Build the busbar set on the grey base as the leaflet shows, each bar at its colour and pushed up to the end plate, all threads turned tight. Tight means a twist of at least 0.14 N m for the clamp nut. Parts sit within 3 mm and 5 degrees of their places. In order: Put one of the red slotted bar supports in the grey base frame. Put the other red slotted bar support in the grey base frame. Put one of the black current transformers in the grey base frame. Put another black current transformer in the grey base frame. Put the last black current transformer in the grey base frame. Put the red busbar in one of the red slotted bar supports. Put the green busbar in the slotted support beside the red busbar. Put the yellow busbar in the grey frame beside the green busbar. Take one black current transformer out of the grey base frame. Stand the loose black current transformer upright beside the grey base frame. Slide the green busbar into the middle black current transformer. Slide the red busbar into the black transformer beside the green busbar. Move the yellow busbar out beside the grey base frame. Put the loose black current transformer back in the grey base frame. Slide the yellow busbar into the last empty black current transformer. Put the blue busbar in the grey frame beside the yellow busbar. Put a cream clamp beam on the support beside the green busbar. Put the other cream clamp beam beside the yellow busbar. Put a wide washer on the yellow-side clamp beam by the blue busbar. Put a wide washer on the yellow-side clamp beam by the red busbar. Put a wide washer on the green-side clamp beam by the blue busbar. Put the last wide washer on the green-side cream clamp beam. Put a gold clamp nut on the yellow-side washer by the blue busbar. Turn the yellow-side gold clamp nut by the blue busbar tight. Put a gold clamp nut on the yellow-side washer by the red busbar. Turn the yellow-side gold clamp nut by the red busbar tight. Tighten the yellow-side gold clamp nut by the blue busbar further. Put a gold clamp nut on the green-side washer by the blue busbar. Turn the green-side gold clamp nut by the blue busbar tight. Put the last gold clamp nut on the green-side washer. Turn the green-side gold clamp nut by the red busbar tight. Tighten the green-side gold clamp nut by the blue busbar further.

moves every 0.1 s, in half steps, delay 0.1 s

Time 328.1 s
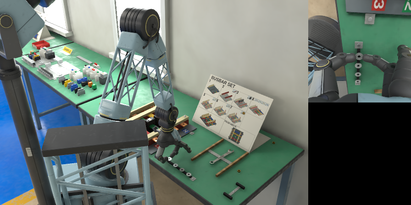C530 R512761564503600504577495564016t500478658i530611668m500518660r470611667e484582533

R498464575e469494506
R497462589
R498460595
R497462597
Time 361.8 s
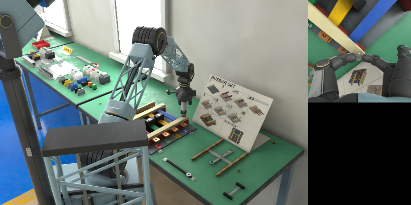C530 R537748645499600500514500599013t500479658i530611668m500516659r470614666e494610564

R500506500
R500506498
R498506498
R500508500
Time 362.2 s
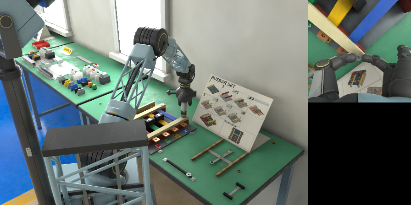C530 R537749645498600500513500599013t500479658i530611668m500516659r470614666e495610564

R500508500
R500506500
R500508500
R500510500
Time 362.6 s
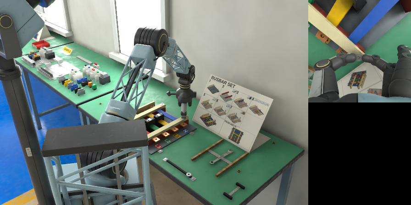C530 R537751645498600500513500599013t500479657i530611668m500515659r470614666e495611565

hold
hold
hold
hold
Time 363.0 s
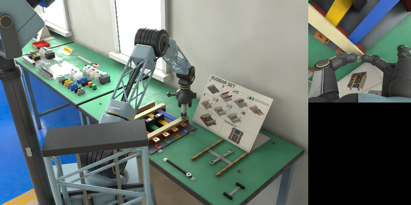C530 R537752645498600500513500599013t500479658i530611668m500515659r470614666e495612565

hold
Rt500501500m500499500
Rt500500499m500501500
Rt500499500
hold
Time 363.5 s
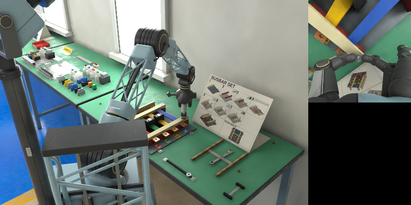C530 R537752646498600500513500599014t500478658i530611668m500516659r470614666e495612565

Rt500498500m500502500
Rt500498500
Rt500497500i500504497m500504500r500503498
Rt500499500i500509494m500504500r500506495
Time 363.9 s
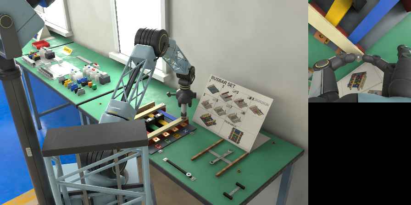C530 R537752646498600500513500599018t500476658i530611667m500518659r470615665e495612565

Ri500510492r500507494
Ri500508493m500502501
R499490494500504500500t500499501i500506495m500503501r500508493
R500474484502510500500t500499500
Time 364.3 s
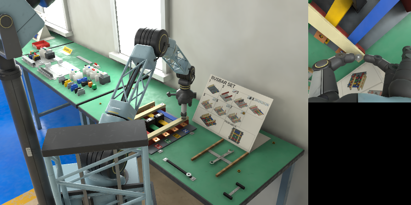C530 R537752645498600500513500599022t500476657i530621660m500521660r470618663e495612565

R499468458502520500500t500499500r500505496
R496478424502532498500r500503497
R493490402502538498500
R490496394502538500500
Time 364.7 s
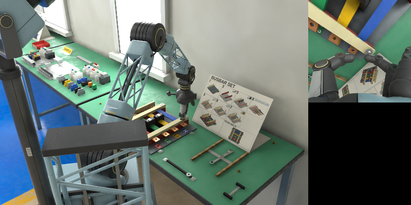C530 R536747631500600503534498594025t500475658i530625657m500523660r470624658e490600556

R492502392500532500500
R494506392500526498500
R492508392500520498500
R492508390498516500500
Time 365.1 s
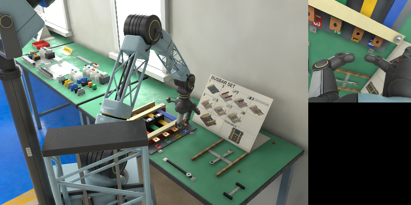C530 R534748608501600504553496585025t500475658i530624657m500523660r470625657e487591545

R494510392498514500500
R494510394500512500500
R496510392500510500500
R496510392498510500500
